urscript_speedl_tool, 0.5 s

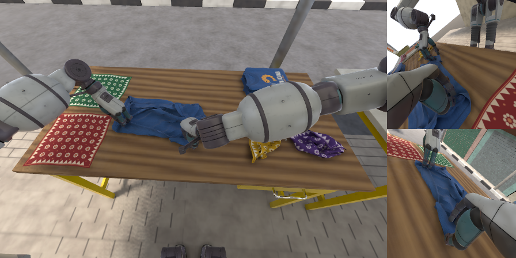R -13 580 329, 0 100 0, -43 0 90, 34, tips 22 31 153, 30 85 154, 6 85 154. L -342 578 432, -1 100 1, -93 -1 37, 0, tips 23 -52 150, 31 -70 154, 6 -66 151. Base. Head 0 56. Camera 1406, 0 83 56, 100 0 0

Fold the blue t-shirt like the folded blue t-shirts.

speedl(in_tool([0.000, 0.000, 0.009, 0.00, 0.00, 0.00]), a=5) # right
rq_move(181) # right
set_thumb([0.000, 0.000, 0.000]) # right
set_index([0.000, 0.000, 0.000]) # right
set_middle([0.000, 0.000, 0.000]) # right
speedl(in_tool([0.000, 0.000, 0.000, 0.00, 0.00, 0.00]), a=5) # left
rq_move(255) # left
set_thumb([0.000, 0.000, 0.000]) # left
set_index([0.000, 0.000, 0.000]) # left
set_middle([0.000, 0.000, 0.000]) # left
set_base([0.000, 0.000, 0.000])
set_head([0.00, 0.00])
